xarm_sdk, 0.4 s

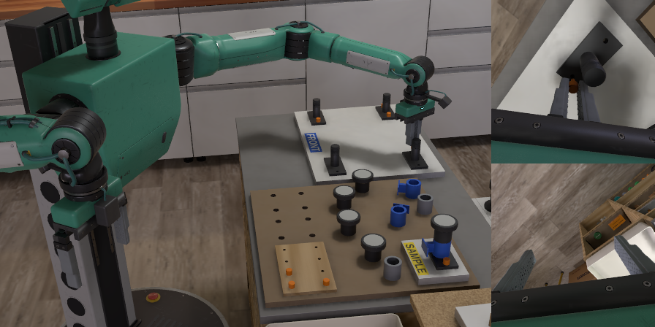R 424 -511 331, 0 0 -100, 0 100 0, 110. L 649 566 70, 0 0 -100, -48 -88 0, 13. Base. Camera 1037 -1128 942, -42 77 -48, 89 46 -5
right.set_servo_cartesian([423.7, -510.8, 331.2, 179.9, -0.1, -180.0])
right.set_gripper_position(850)
left.set_servo_cartesian([648.7, 565.8, 69.6, 179.7, 0.0, -28.8])
left.set_gripper_position(97)
base.move(0.0, 0.0, 0.0)

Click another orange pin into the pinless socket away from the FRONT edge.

right.set_servo_cartesian([423.9, -510.6, 331.2, 179.9, -0.1, -180.0])
left.set_servo_cartesian([648.2, 565.9, 48.1, 179.8, 0.0, -28.8])
left.set_gripper_position(0)
